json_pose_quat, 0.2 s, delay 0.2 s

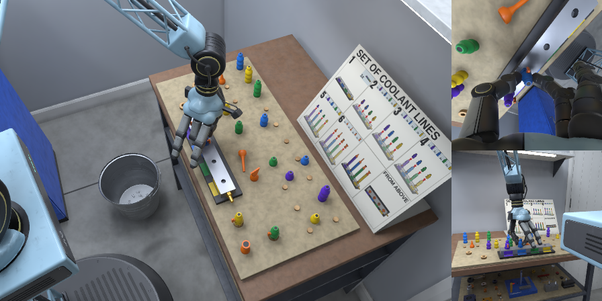R 593 119 81, -12 -5 -99, -89 -43 13, 17, tips 0 -21 175, 30 98 175, 0 19 178, -30 101 174. Base. Camera 297 -450 957, 30 47 -83, 84 -54 0
{"arm": {"position": [0.593, 0.119, 0.081], "rotation": [0.055, 0.844, -0.531, -0.039], "gripper": 0.017, "thumb": [0.000, -0.021, 0.175], "index": [0.030, 0.098, 0.175], "middle": [0.000, 0.019, 0.178], "ring": [-0.030, 0.101, 0.174]}, "base": [0.000, 0.000, 0.000]}

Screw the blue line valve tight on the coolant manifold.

{"arm": {"position": [0.594, 0.118, 0.093], "rotation": [0.056, 0.863, -0.501, -0.036], "gripper": 0.020, "thumb": [0.000, -0.024, 0.175], "middle": [0.000, 0.021, 0.178], "ring": [-0.030, 0.100, 0.174]}}
